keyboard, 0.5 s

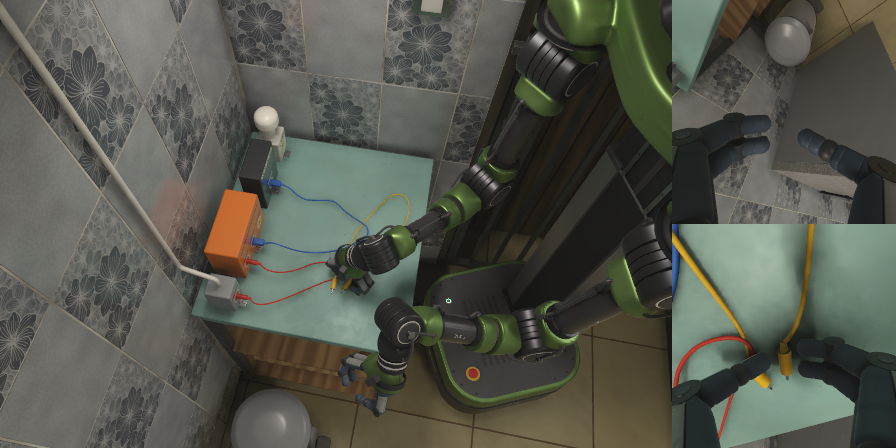R 2 1370 540, -7 99 -10, 82 0 -57, 24, tips 0 -21 130, 12 20 130, -12 20 130. L 7 1204 229, -55 82 -12, 48 20 -86, 24, tips 0 21 130, 12 -20 130, -12 -20 130. Base. Camera 2156, -2 89 46, 100 2 0

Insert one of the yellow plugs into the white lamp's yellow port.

R> f6 w1
